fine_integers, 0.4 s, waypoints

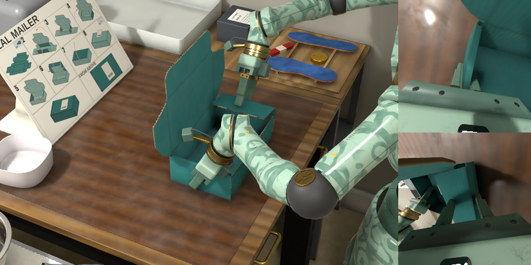R 529 21 85, 8 56 -82, -11 -82 -57, 49. L 565 285 23, 46 -5 -89, -11 -99 -1, 9. Base. Camera 168 1358 1101, 26 -73 -63, -94 -33 -1
52938,2109,8524,-25333,1677,-565,4854,56516,28472,2252,30254,-1757,7435,931,0,0,0

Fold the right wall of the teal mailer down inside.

53142,2757,8336,-26228,1748,-453,4807,56693,28425,1562,30173,-1671,7808,694,-1,1,5
